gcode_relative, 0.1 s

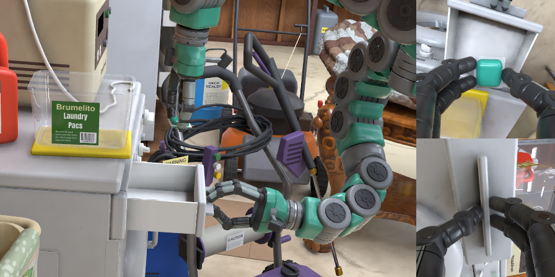R 641 -124 803, 96 25 14, -14 -3 99, 3, tips 0 -10 145, 12 10 146, -12 10 147. L 717 -107 972, 7 -4 -100, -40 92 -6, 26, tips 0 26 146, 12 -18 147, -12 -17 146. Camera 497 1088 1379, 13 -93 -34, -98 -17 9

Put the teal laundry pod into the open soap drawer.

T1 G91 G1 X0.0 Y0.0 Z0.0 A0.0 B0.0 C0.0 S0.0
T2 G91 G1 X0.2 Y-0.1 Z-22.9 A0.4 B0.6 C0.0 S10.5
